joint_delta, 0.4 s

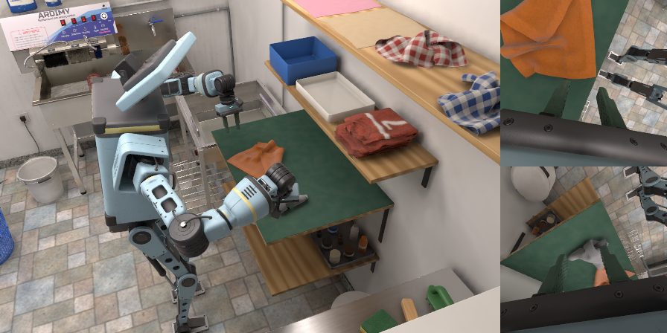R joints 76 80 -55 101 104 -86 -52, 419 -433 1102, 15 35 -93, -95 31 -4, 51. L joints 73 42 -57 116 83 -97 -12, 404 151 1050, 2 -25 -97, -98 -19 3, 43. Torso joints 509. Base. Camera 69 -1358 2092, 20 75 -64, 95 -30 -5

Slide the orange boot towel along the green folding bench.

L472461429526385486624498 B500500500
